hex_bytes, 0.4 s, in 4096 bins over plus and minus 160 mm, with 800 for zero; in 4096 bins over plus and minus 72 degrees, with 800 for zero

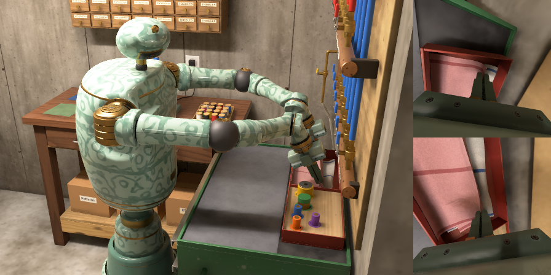R 362 727 1267, 46 88 -11, 85 -48 -21, 2. L 408 728 1450, 45 89 -11, 86 -46 -21, 3. Base. Camera 771, 0 41 91, 100 1 0

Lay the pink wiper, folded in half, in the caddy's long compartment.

80182089B800800800FFF8048208977FA802801F2F800800800
